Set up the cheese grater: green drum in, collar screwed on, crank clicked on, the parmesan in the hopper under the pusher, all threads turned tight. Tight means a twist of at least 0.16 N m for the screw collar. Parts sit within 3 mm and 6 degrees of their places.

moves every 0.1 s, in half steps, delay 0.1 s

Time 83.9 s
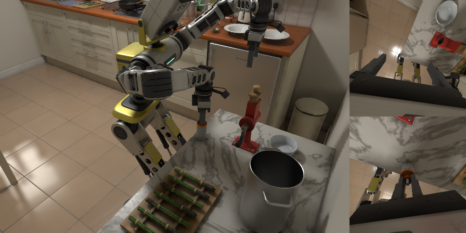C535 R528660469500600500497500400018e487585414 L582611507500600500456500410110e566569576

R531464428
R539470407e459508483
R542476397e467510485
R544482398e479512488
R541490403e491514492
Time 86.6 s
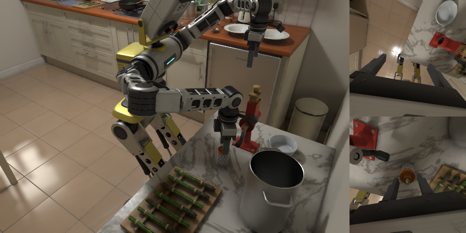C535 R545661430500600500497500400048e478594407 L582611507500600500456500410110e566569576

R497452505
R490456517e490476506
R478464533
R465468551
R457468565
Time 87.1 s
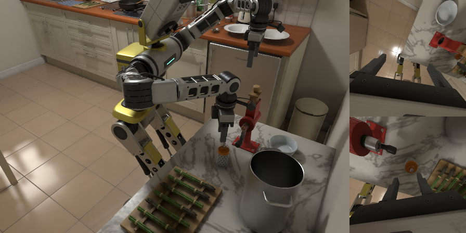C535 R541650435500600500497500400048e475589408 L582611507500600500457500410110e565569576

R453472572
R455476571
R466484554e496480507
R478492533
R491498515
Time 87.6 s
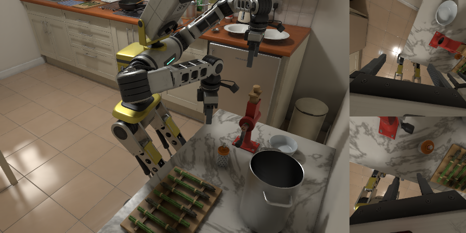C535 R531644452500600499497499400048e473584409 L582611507500600500456500410110e565569576

hold
R500500500
hold
hold
hold
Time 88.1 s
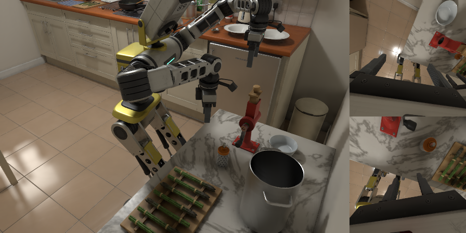C535 R530644453500600500497500400048e473584410 L582611507500600500456500410110e565569576

hold
hold
hold
hold
hold
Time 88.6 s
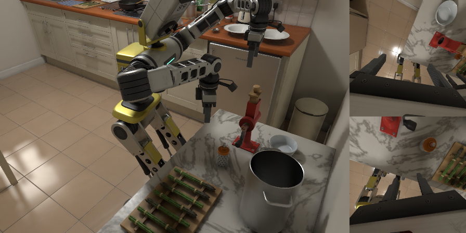C535 R530644453500600500497500400048e473584410 L582611507500600500456500410110e565569576

done
